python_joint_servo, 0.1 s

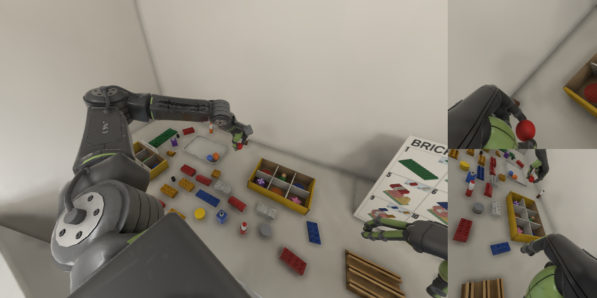R joints 64 63 -54 124 95 -70 -13, 383 -164 150, 0 1 -100, 35 94 1, 96, tips 15 -12 123, 23 101 126, 6 106 125, -10 41 66, -21 39 60. L joints 108 73 -116 115 64 -54 50, 483 333 100, -1 0 -100, -100 1 1, 16, tips 15 -24 124, 15 -65 125, 7 -45 63, -10 -42 56, -22 -42 51. Torso joints 341. Base. Head 43 43. Camera 82 57 534, 54 49 -69, 68 -74 0
right.servo_j([1.121, 1.096, -0.941, 2.160, 1.665, -1.222, -0.222])
right.gripper.move(0.096)
right.move_thumb(0.015, -0.012, 0.123)
right.move_index(0.023, 0.101, 0.126)
right.move_middle(0.006, 0.106, 0.125)
right.move_ring(-0.010, 0.041, 0.066)
right.move_little(-0.021, 0.039, 0.060)
left.servo_j([1.893, 1.282, -2.019, 2.000, 1.109, -0.947, 0.877])
left.gripper.move(0.016)
left.move_thumb(0.015, -0.024, 0.124)
left.move_index(0.015, -0.065, 0.125)
left.move_middle(0.007, -0.045, 0.063)
left.move_ring(-0.010, -0.042, 0.056)
left.move_little(-0.022, -0.042, 0.051)
torso.move(0.341)
base.move(0.000, 0.000, 0.000)
head.move(0.744, 0.755)

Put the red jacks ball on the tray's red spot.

right.servo_j([1.118, 1.097, -0.943, 2.160, 1.663, -1.219, -0.224])
right.move_index(0.024, 0.106, 0.124)
right.move_ring(-0.010, 0.041, 0.065)
left.servo_j([1.887, 1.190, -2.029, 1.988, 1.157, -0.878, 0.802])
left.gripper.move(0.001)
left.move_thumb(0.016, -0.035, 0.121)
left.move_index(0.016, -0.055, 0.122)
left.move_ring(-0.011, -0.042, 0.056)
left.move_little(-0.021, -0.042, 0.051)
torso.move(0.342)
head.move(0.743, 0.755)
